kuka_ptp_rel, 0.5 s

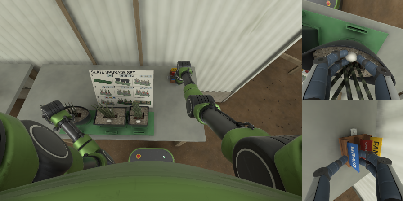R joints -3 34 41 0 -81 3, 713 -194 63, 56 0 -83, 83 0 56, 24, tips 0 -20 146, 12 21 147, -12 21 147. L joints 47 -6 109 -25 -75 -125, 335 529 137, 14 -4 -99, -15 99 -6, 17, tips 0 17 145, 12 -19 146, -12 -15 147. Torso joints 758. Base. Camera 95 2 942, 43 1 -90, 2 -100 0

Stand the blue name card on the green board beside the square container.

R: GRIP(7.9)
R: SET_thumb({thumb_x 0.0, thumb_y 8.0, thumb_z -1.9})
R: SET_index({index_x 0.0, index_y -4.2, index_z -0.1})
R: SET_middle({middle_x 0.0, middle_y -4.2, middle_z -0.2})
L: GRIP(2.1)
